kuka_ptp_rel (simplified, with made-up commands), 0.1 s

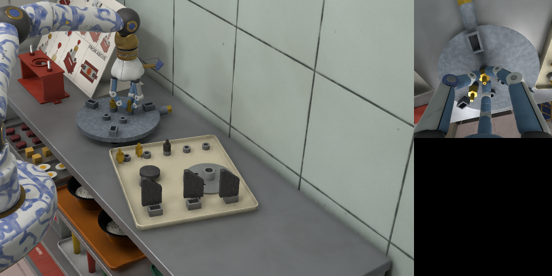R joints -52 69 -68 73 63 77 137, 602 189 69, 0 1 -100, -87 -49 -1, 13, tips 0 -13 146, 17 3 147, -6 12 145. Torso joints 528. Base. Camera -469 -1195 1040, 60 60 -53, 72 -69 4

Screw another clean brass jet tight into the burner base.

PTP_REL {A1 0.03, A2 -0.02, A3 -0.02, A4 0.04, A5 0.02, A6 0.01, A7 -0.07}
GRIP(9.7)
